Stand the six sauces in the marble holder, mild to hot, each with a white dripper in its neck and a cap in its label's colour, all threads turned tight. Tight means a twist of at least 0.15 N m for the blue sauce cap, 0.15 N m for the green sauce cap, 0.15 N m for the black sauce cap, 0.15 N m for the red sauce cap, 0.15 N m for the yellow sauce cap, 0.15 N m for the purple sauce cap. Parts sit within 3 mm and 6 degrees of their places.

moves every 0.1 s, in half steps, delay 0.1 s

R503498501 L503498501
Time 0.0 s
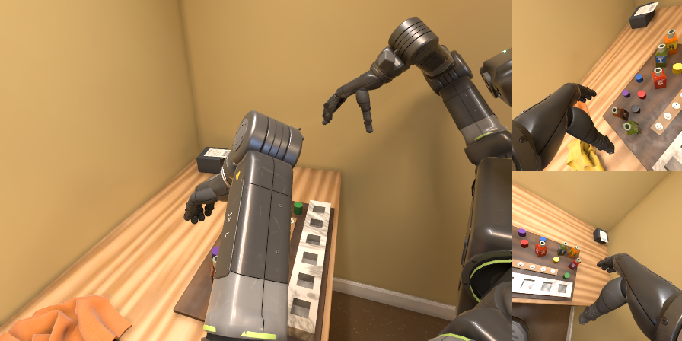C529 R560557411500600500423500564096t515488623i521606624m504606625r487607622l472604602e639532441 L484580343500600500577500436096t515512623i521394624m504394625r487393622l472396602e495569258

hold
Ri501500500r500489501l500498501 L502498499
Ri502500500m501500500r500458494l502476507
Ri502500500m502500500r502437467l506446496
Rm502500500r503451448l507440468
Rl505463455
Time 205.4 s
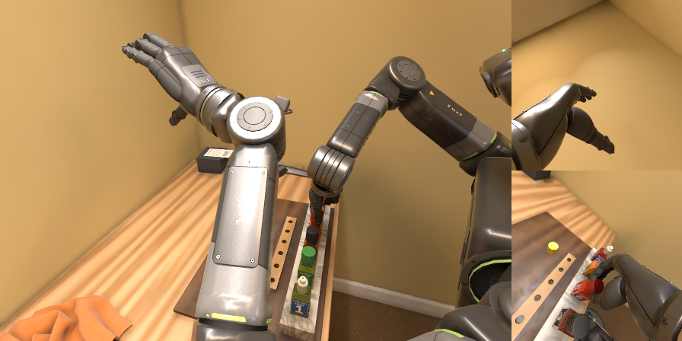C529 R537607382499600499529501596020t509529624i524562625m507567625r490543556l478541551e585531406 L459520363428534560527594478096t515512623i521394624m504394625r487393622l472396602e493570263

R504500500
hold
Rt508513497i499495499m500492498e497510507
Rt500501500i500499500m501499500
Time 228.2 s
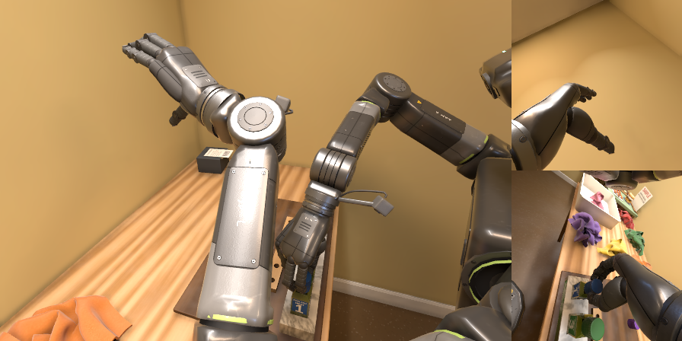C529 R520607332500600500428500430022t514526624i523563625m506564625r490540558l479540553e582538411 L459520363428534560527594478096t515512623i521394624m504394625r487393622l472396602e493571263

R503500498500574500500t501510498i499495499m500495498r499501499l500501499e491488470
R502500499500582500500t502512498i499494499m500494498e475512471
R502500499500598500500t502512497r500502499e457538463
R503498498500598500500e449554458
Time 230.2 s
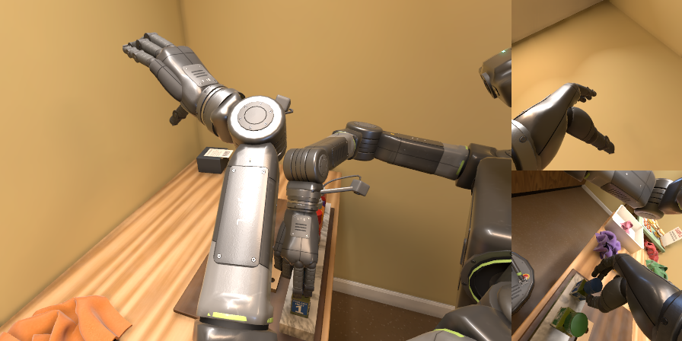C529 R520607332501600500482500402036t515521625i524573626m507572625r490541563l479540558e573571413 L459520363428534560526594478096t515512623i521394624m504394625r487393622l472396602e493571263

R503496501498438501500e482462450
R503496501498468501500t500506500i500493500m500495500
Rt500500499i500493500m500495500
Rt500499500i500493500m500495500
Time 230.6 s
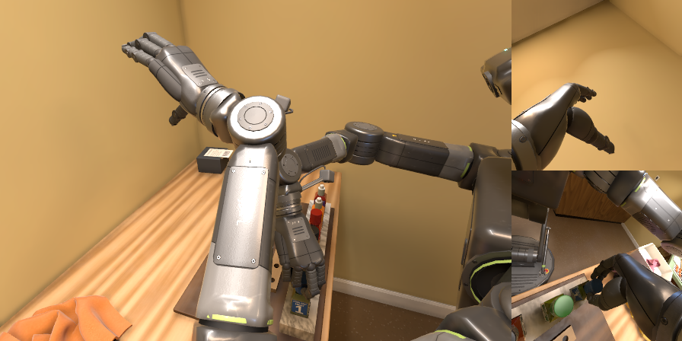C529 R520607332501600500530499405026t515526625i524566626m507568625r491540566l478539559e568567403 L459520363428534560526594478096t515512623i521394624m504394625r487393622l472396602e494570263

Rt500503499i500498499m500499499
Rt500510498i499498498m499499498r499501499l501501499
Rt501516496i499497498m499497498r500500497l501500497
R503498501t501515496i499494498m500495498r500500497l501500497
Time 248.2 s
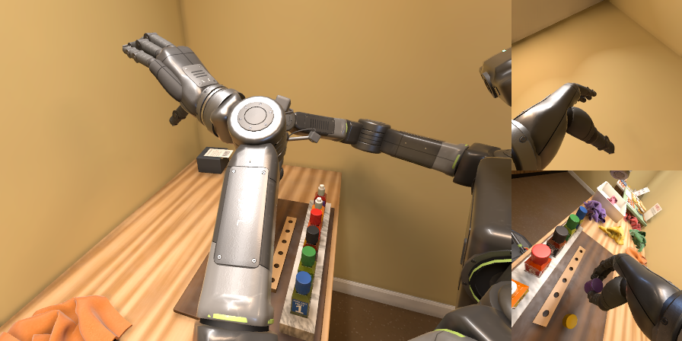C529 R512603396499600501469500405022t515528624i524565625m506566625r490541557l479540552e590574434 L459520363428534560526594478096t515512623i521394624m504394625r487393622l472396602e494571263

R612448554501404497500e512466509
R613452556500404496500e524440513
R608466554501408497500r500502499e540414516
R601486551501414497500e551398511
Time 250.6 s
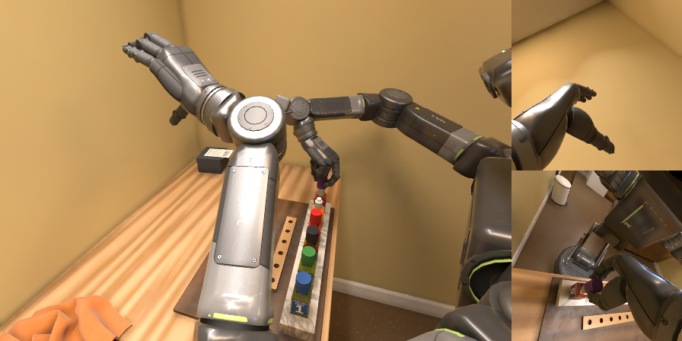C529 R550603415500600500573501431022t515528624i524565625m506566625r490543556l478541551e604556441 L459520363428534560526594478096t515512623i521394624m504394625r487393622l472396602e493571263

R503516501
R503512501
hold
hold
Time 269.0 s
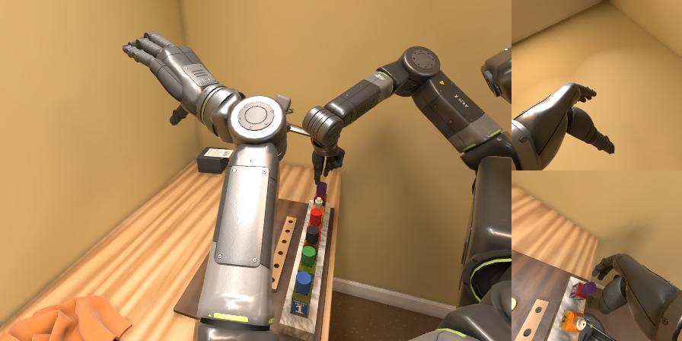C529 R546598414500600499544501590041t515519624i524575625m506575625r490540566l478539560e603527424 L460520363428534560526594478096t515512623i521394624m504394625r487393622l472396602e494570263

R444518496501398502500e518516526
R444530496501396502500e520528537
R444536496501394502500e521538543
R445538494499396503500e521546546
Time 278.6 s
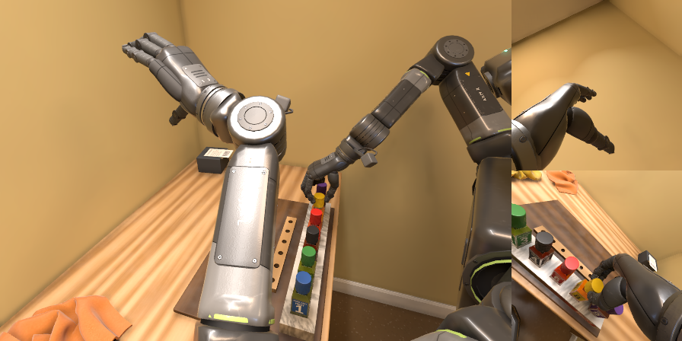C529 R544607398501600500401501516022t515528624i523564625m506565625r490543556l478542551e626523432 L459520363428534560526594478096t515512623i521394624m504394625r487393622l472396602e494571263

R501502502502616499500
R500502500502620499500
R500502500502622499500e402520454
R503502501502624499500
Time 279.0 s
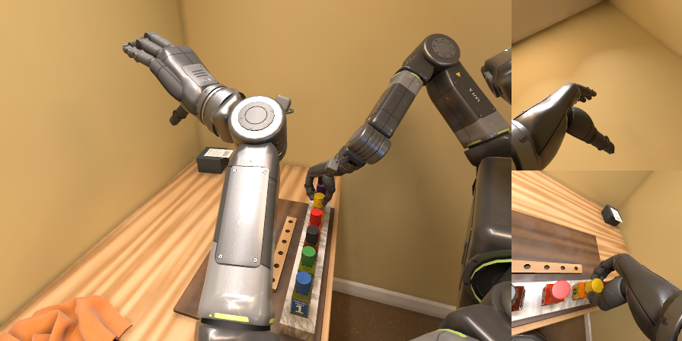C529 R543607398501600499448501586022t515527624i523564625m506565625r490543556l478542551e610520422 L459520363428534560526594478096t515512623i521394624m504394625r487393622l472396602e494571263

R504502502500618500500
R504502500502600499500
R504502500501574497500t500510498i500496499m500496499
R504500500500538500500t500503500i500499500m500499500
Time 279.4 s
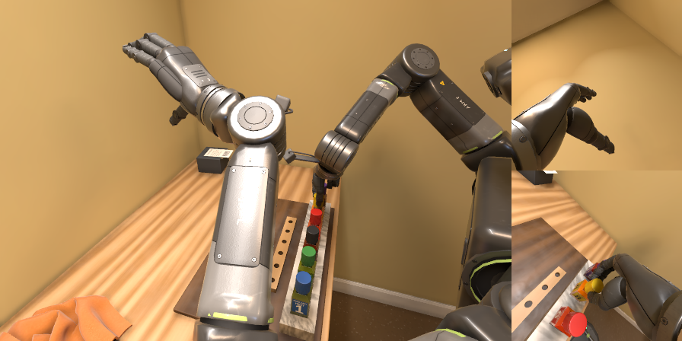C529 R543607398500600499527501596022t515527624i523564625m506565625r490543556l478542551e595526414 L459520363428534560526594478096t515512623i521394624m504394625r487393622l472396602e493570263

R503500501500504500500t500499500i500501500m500501500
R504500500500456500500t501499500m500501500
R504498500500412500500t501498500i500502500m500502500
R504496500499392503500t500498500i500503500m500502500e558490546
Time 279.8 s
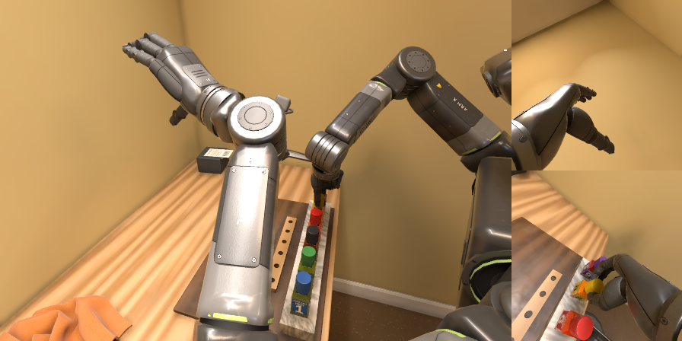C529 R543607398501600499531501595025t515525625i524565625m506567625r490543556l478542551e594526414 L459520363428534560526594478096t515512623i521394624m504394625r487393622l472396602e494570263

R504494500499388503500t500495500i500506500m500505500r500499501l500499501
R504494500501388502500r500500503e579504565
R504494500501388502500t500498500i500504500r500498505l501498505
R504496500500388500500m500502500r500499503l501499504
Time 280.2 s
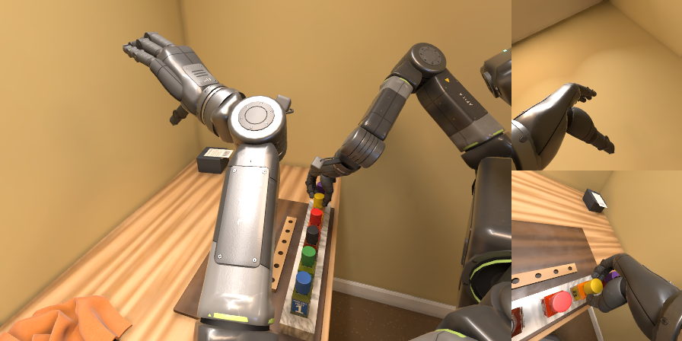C529 R544607398501600499453501588034t515521625i524571625m506571625r490542557l478541552e608526426 L460520363428534560526594478096t515512623i521394624m504394625r487393622l472396602e493570263

R504498500500390500500r500497504e589546570
R503498501498400501500r500498504l500500502e578538551
R501498502498408501500e563534539
R501496502498414501500l500500502
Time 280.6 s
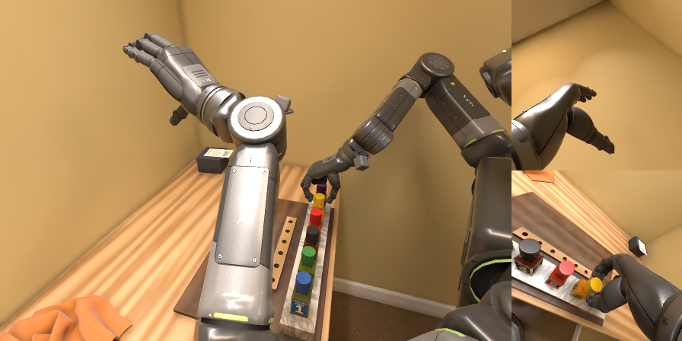C529 R544606398501600500407501538036t515521625i524572625m506573625r490540562l479540556e626533439 L459520363428534560526594478096t515512623i521394624m504394625r487393622l472396602e493571263

R501498502498420501500r500501501
R499498503498426501500r500501501l500500502
R499498503498426501500r500501501e502572531
R501498502498422501500l501500501
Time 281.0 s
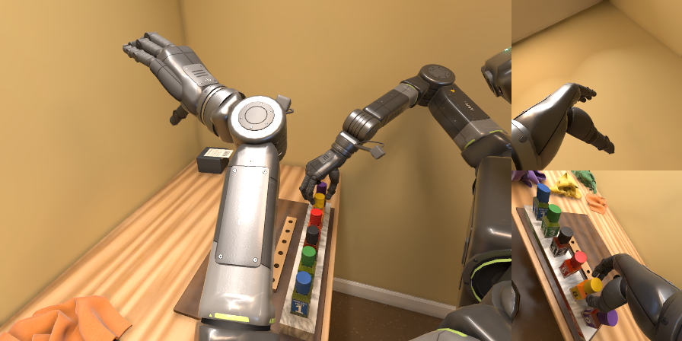C529 R544606398501600501404501472036t515521625i524572625m506573625r490540565l478540558e632542446 L459520363428534560526594478096t515512623i521394624m504394625r487393622l472396602e494570263

R503500501500420500500
R503498501500412500500
R502500499500402500500
R500500500500392500500e420542488
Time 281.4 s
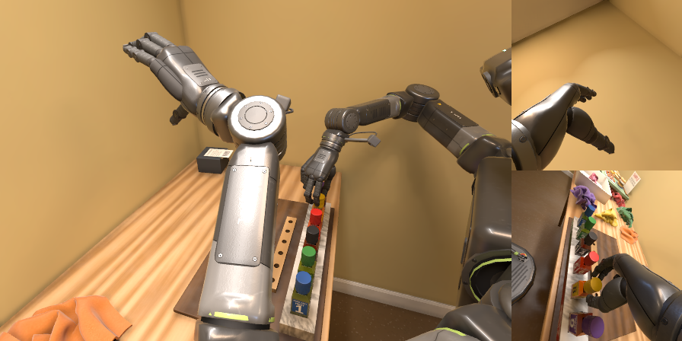C529 R544606399501600501435501424036t515521625i524572625m506573625r490540566l479540559e628557450 L459520363428534560526594478096t515512623i521394624m504394625r487393622l472396602e494571263

R500500500500388500500
R502498499500386500500e405520466
R503498498500386500500
R502498499502388499500e406502449
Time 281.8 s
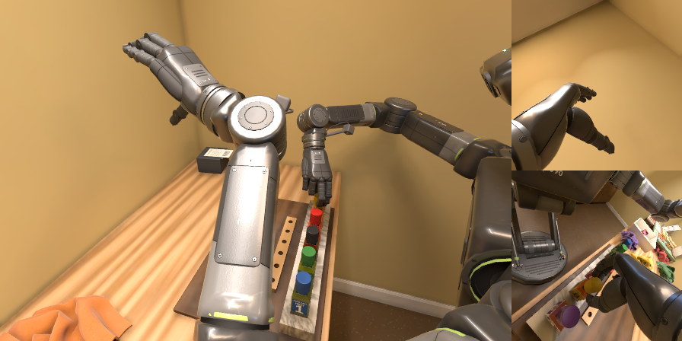C529 R544606399500600500498500400036t515521625i524572625m506573625r490540566l479540559e611564446 L459520363428534560526594478096t515512623i521394624m504394625r487393622l472396602e494571263

R502500499503388501500e416494446
R502500499503406501500t500506500i500496500m500496500e435478450
R502498499504438500500e461468463
R501496502504470500500t500505500i500496500m500495500
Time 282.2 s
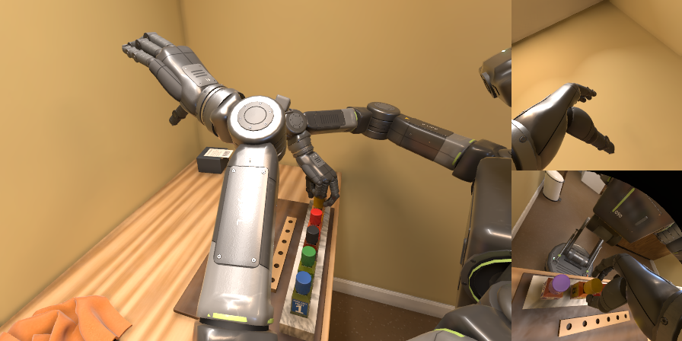C529 R544606398499600499575500434034t515522625i524572625m506572625r490540566l479540559e594563436 L459520363428534560526594478096t515512623i521394624m504394625r487393622l472396602e494571263

R504498502t500505500i500496500m500495500e492486491
R504500502t500505500i500496500m500496500
Rt500500499i500496500m500495500
Rt500504499i500499500m500499500
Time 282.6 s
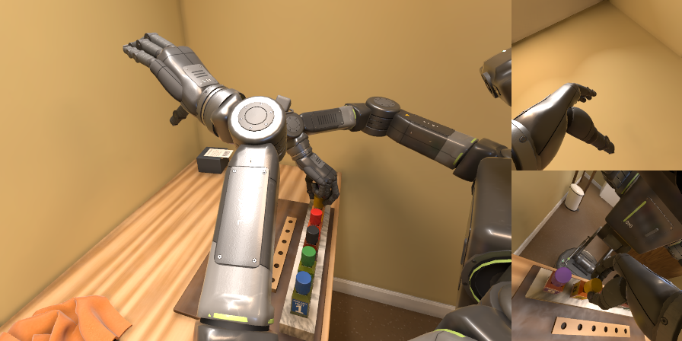C529 R544606398500600500584500445024t515527625i524567625m506567625r490540566l479540559e592560434 L459520363428534560526594478096t515512623i521394624m504394625r487393622l472396602e493571263

Rt501509497i499498499m500498498r500500499l500500499
R503498501500508500500t501515497i499496499m500496498r500500497l500500497
R503500501500548500500m500494498
R503498501501592502500i499494498r500500497l501500498e558500542
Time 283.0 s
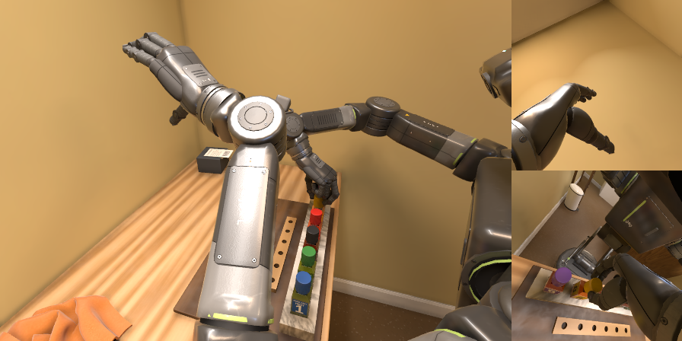C529 R544606398500600501582500443022t515529624i524567625m506567625r490540565l479540558e593560434 L459520363428534560526594478096t515512623i521394624m504394625r487393622l472396602e493571263

R504498502499616503500r500500497l501501498e583492553
R505500501498622501500l501501498
R503500501498622501500r500500497l500500498e600486545
R503498501498620501500l500500498
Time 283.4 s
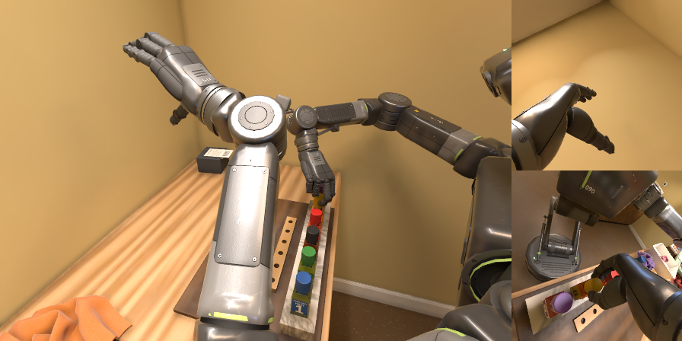C529 R544606399500600501522501402022t514529625i523566625m506567625r490540561l479541555e608559443 L460520363428534560526594478096t515512623i521394624m504394625r487393622l472396602e494570263

R503498501499618503500t502512497r500501497l500500498e594458520
R502500499499612503500
R502498499499600503500r500501498l500501498e562432491
R503498498498586501500
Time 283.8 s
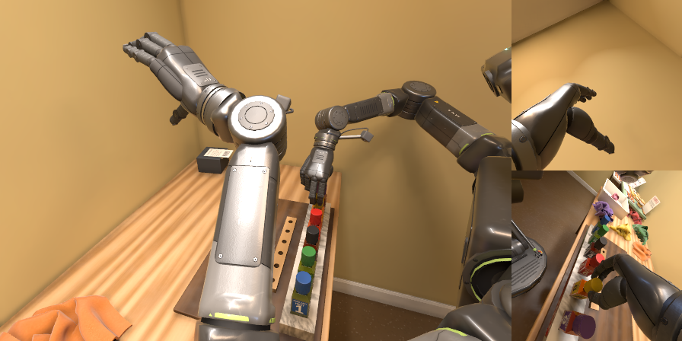C529 R544606399501600501442501419022t515529625i523566625m506566625r490541558l479541553e627551448 L460520363428534560526594478096t515512623i521394624m504394625r487393622l472396602e494570263

R502498499500578500500
R502498499500572500500r499501499e507400446
R503500498501568502500
R504500500500566500500e487412433
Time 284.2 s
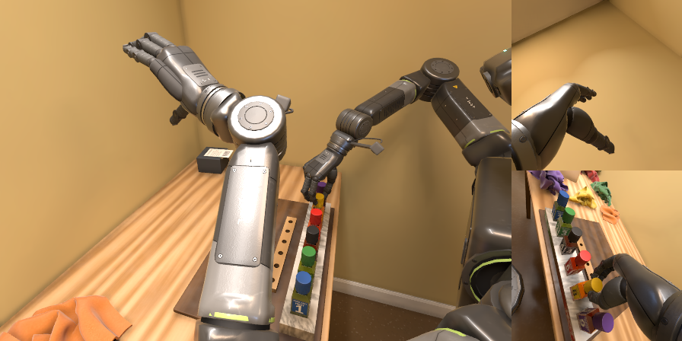C529 R544606398501600500407501464022t515529625i523566625m506566625r490542557l478541551e632533441 L459520363428534560526594478096t515512623i521394624m504394625r487393622l472396602e494571263

R503500498500564500500e483456461
R502500499500572500500e474498492
R500500500498584501500e459524509
R501498502498592501500e442516497
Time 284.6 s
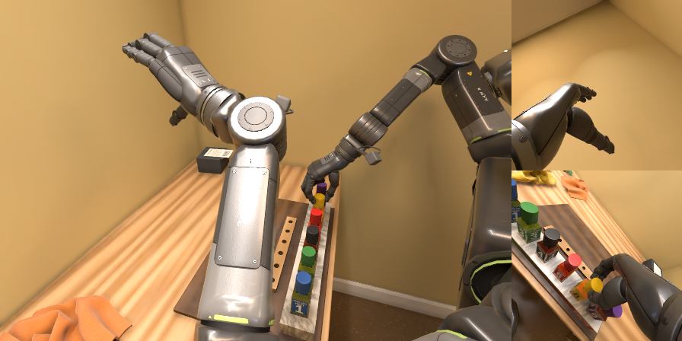C529 R544607398501600500401501512022t515529625i523566625m506566625r490542556l478542551e629523432 L459520363428534560526594478096t515512623i521394624m504394625r487393622l472396602e493571263

R501500502500604500500
R502500499502614499500
R501500497502622499500
R502500499500622500500e406504438
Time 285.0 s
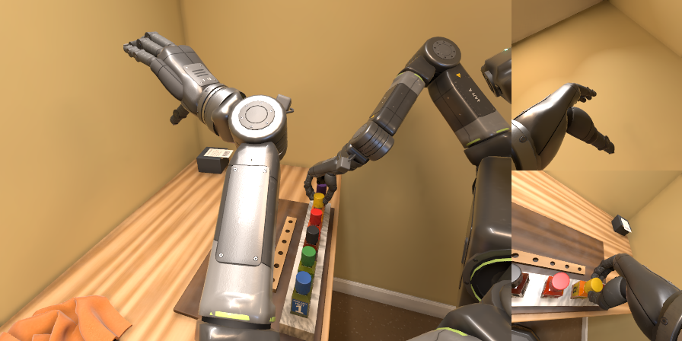C529 R544607398500600499434501575022t515529625i523566625m506566625r490542556l478542551e614522426 L460520363428534560526594478096t515512623i521394624m504394625r487393622l472396602e494570263

R503500501500624500500
R504500500499618498500
R503500498501596497500
R503500498499570498500t502509497i500496499m500496498r500501500
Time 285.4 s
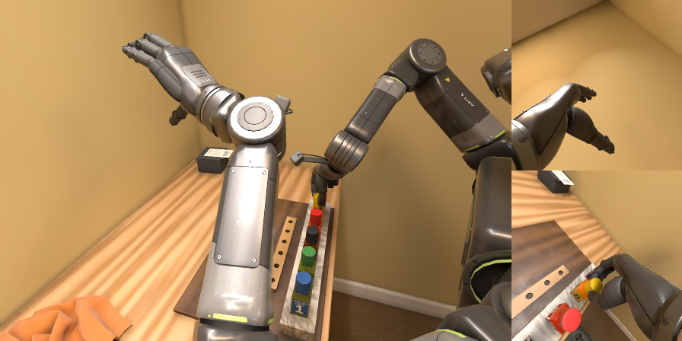C529 R544607398499600500514501599022t515529625i523566625m506566625r490542556l478542551e598523414 L459520363428534560527594478096t515512623i521394624m504394625r487393622l472396602e494570263

R503500498499536498500t501503500i500499500m500499500r500501500
R504500500499500498500t500499500i500501500m500501500r500499500
R504500500500450500500t500499500i500502500m500501500r500499500e520488509
R503498501500410500500t500498500i500502500m500502500
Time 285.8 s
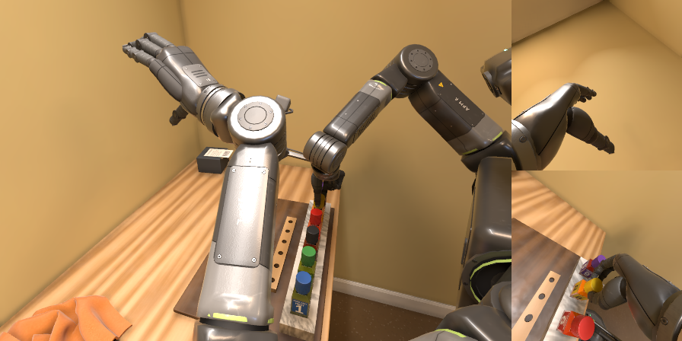C529 R544607398500600500542500591024t515528625i524567625m506567625r490542556l478542551e593525412 L459520363428534560526594478096t515512623i521394624m504394625r487393622l472396602e494570263

R503498501500390500500t500498500i500503500m500503500
R503498501500386500500t500493500i500505500m500506500r500500502l500499501e568498559
R504496500498386501500m500504500r500499504l500499503
R504496500498388501500t500496499i500502500l500499503e586520572
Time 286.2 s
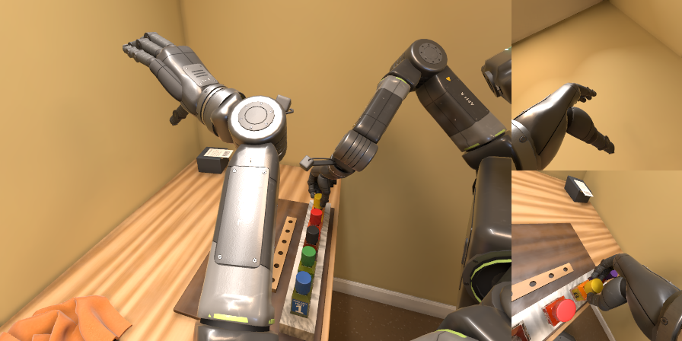C529 R544607398500600500471500596031t515524625i524571625m506571625r490541557l478541551e604523420 L459520363428534560526594478096t515512623i521394624m504394625r487393622l472396602e494570263

R503496501500386500500r500499506l501499505
R503498501501390502500t500501500e586546572
R503498501498400501500r500500504l500500503
R503498501498408501500r500500502l500500502e564546548
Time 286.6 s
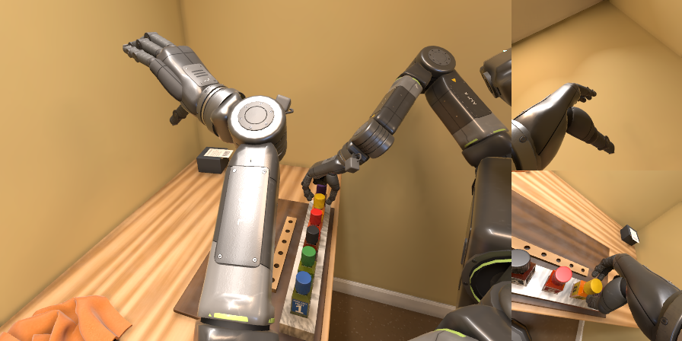C529 R544607398501600500411501546037t515520624i524573625m506573625r490540563l479540557e622529435 L459520363428534560526594478096t515512623i521394624m504394625r487393622l472396602e494571263

R501498502498414501500r500500502
R501498502498420501500
R501496502498424501500l501500501e517574539
R501498502498424501500
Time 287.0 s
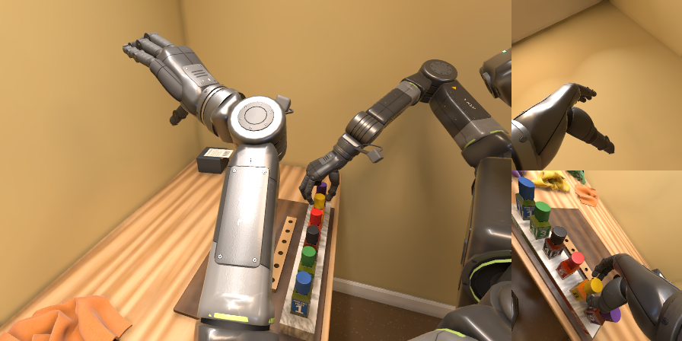C529 R544607398501600501401501484036t515521625i524573625m506573625r490540566l478540559e632539444 L459520363428534560526594478096t515512623i521394624m504394625r487393622l472396602e493571263

R502500503498422501500
R501498502500418500500
R502498499500410500500
R502500499500400500500
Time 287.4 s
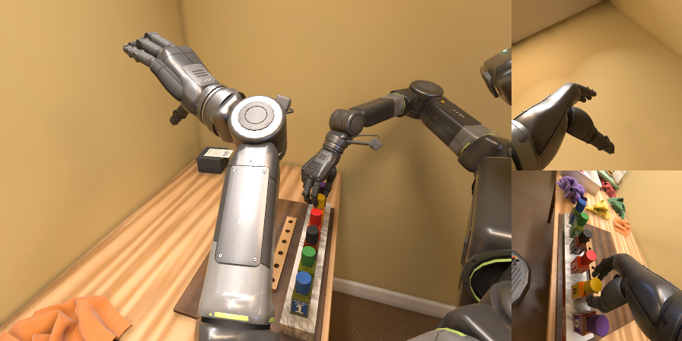C529 R544607399501600500425501434036t515521625i524573625m506573625r490540566l479540559e630554449 L459520363428534560526594478096t515512623i521394624m504394625r487393622l472396602e494571263

R502500499500394500500e423544488
R502498499500388500500
R501498497500386500500e404518465
R501500497500386500500
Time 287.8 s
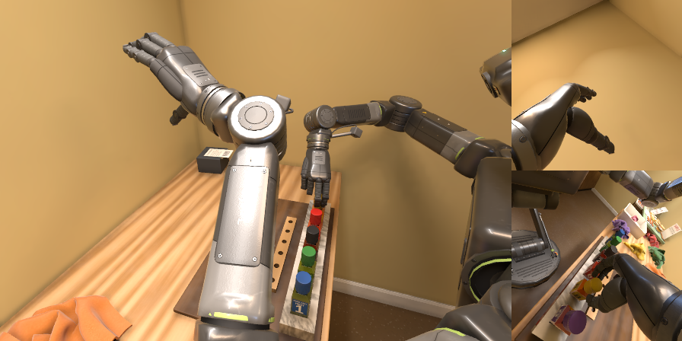C529 R544607399500600501490501401036t515521625i524573625m506573625r490540566l479540559e615564448 L459520363428534560526594478096t515512623i521394624m504394625r487393622l472396602e494571263

R502498499501386502500e409504450
R501498502503386501500t500501500i500501500e415492444
R503498501504410500500t500505500i500496500m500495500e438474451
R502498499503444498500t500505500e465468465
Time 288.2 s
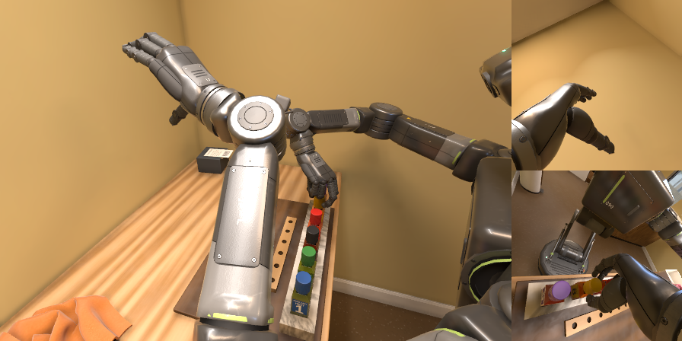C529 R544607398499600499566500425036t515521625i524573625m506573625r490540566l479540559e597565438 L459520363428534560526594478096t515512623i521394624m504394625r487393622l472396602e494570263

R503498501503474501500t500505500m500495500
Rt500505500i500496500m500495500
Rt500505500i500496500m500495500
R501498502502500499500t500500499i500496500m500495500
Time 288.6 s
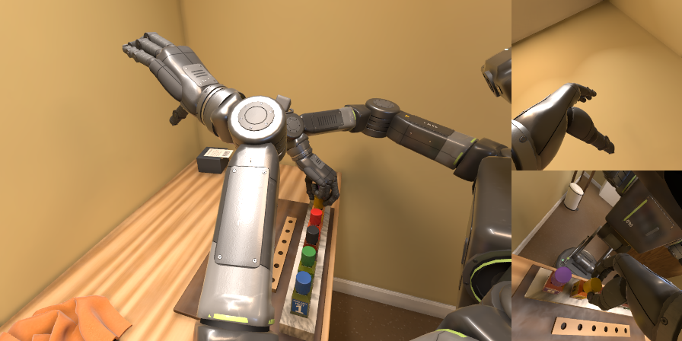C529 R544607398499600500583500445025t515527625i524568625m506567625r490540566l479540559e593561434 L459520363428534560526594478096t515512623i521394624m504394625r487393622l472396602e494570263

Rt500503499i499500500m500499499
Rt501509498i499499500m500497499r500500498l500500499
Rt501515497i499497499m500496498r500500497l500500497
Ri500494499m500494498r500500497
